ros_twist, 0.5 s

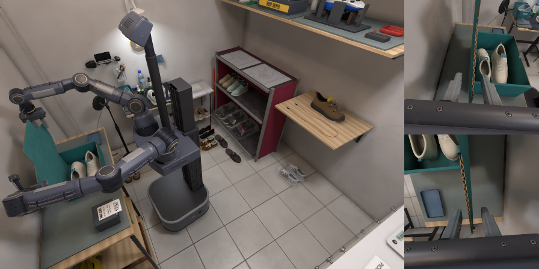R 610 -368 300, 0 0 -100, 99 -10 0, 33. L 657 84 297, -9 -81 -57, -99 10 0, 33. Base. Camera 297 942 1094, -38 -61 -70, -83 56 -4

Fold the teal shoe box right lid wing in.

right_twist: {linear: {x: 0.000, y: -0.002, z: -0.002}, angular: {x: 0.00, y: 0.00, z: 0.00}}
right_gripper: {position: 0.000}
left_twist: {linear: {x: 0.000, y: 0.003, z: -0.002}, angular: {x: 0.00, y: 0.00, z: 0.00}}
left_gripper: {position: 0.000}
cmd_vel: {linear: {x: 0.000, y: 0.000}, angular: {z: 0.000}}
